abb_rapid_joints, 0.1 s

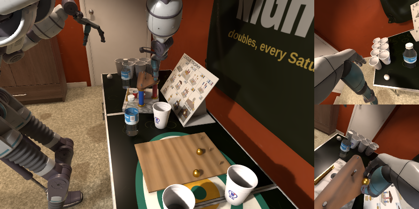R joints 137 2 -146 99 63 3 51, 640 168 179, 1 2 -100, 25 97 2, 33, tips 22 31 153, 34 85 154, 9 85 154. L joints -15 31 62 143 48 -90 22, 314 582 284, 2 2 -100, -87 -50 -3, 119, tips 21 14 152, 30 -130 154, 6 -130 154. Torso joints 476. Base. Camera 333 -846 624, 26 81 -52, 96 -28 5
T_ROB_R: MoveAbsJ [137.0,1.5,-145.6,99.4,62.7,2.9,51.1], vmax, fine, tool0;
T_ROB_R: g_MoveTo 33.0;
T_ROB_R: Set_thumb [21.6,31.3,153.3];
T_ROB_R: Set_index [33.6,84.7,154.2];
T_ROB_R: Set_middle [9.4,84.6,154.4];
T_ROB_L: MoveAbsJ [-15.1,31.3,61.8,143.0,47.6,-89.9,21.8], vmax, fine, tool0;
T_ROB_L: g_MoveTo 119.0;
T_ROB_L: Set_thumb [21.4,13.5,151.9];
T_ROB_L: Set_index [29.9,-129.6,153.6];
T_ROB_L: Set_middle [5.8,-130.1,154.5];
Set_torso [475.8];
Set_base [0.0,0.0,0.0];

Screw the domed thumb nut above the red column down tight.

T_ROB_R: MoveAbsJ [137.6,0.6,-146.7,99.2,63.2,4.1,51.8], vmax, fine, tool0;
T_ROB_R: Set_thumb [21.2,31.2,153.5];
T_ROB_R: Set_index [33.6,83.9,154.1];
T_ROB_R: Set_middle [9.4,84.6,154.5];
T_ROB_L: MoveAbsJ [-15.0,31.4,61.8,143.2,47.7,-90.0,21.9], vmax, fine, tool0;
Set_base [0.0,0.1,0.0];
